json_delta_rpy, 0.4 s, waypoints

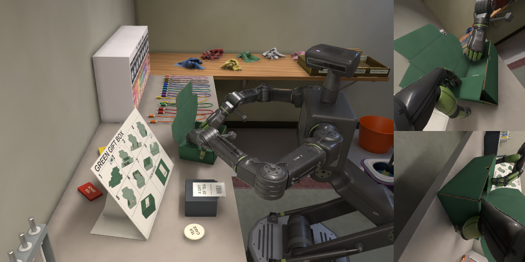R 531 -110 21, 67 -19 -72, 12 98 -15, 5, tips 13 38 123, 21 58 123, 4 57 123, -13 59 121, -27 63 109. L 516 128 77, 18 -29 -94, -45 83 -34, 63, tips 15 -2 124, 21 -79 125, 4 -81 125, -13 -81 122, -28 -82 109. Base. Camera 295 1264 804, 17 -86 -49, -98 -21 2

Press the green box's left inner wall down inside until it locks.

{"right": {"position": {"x": 0.5, "y": 0.3, "z": -12.1}, "rotation": {"roll": 0.3, "pitch": -1.6, "yaw": 1.3}, "grip": 0.00, "thumb": {"thumb_x": 5.1, "thumb_y": 28.8, "thumb_z": -13.7}, "index": {"index_x": -0.2, "index_y": -6.5, "index_z": -2.2}, "middle": {"middle_x": 0.1, "middle_y": -1.3, "middle_z": -0.5}, "ring": {"ring_x": 0.0, "ring_y": -1.1, "ring_z": 0.0}, "little": {"little_x": 0.1, "little_y": 0.0, "little_z": 0.0}}, "left": {"position": {"x": 25.2, "y": -8.8, "z": -3.6}, "rotation": {"roll": -2.6, "pitch": -7.5, "yaw": -14.8}, "grip": 0.18, "thumb": {"thumb_x": 1.2, "thumb_y": -24.0, "thumb_z": -2.1}, "index": {"index_x": -0.2, "index_y": 8.4, "index_z": -1.1}, "middle": {"middle_x": -0.6, "middle_y": 4.8, "middle_z": 0.1}, "ring": {"ring_x": 0.0, "ring_y": 3.8, "ring_z": 0.0}, "little": {"little_x": 0.0, "little_y": 3.2, "little_z": 0.0}}}
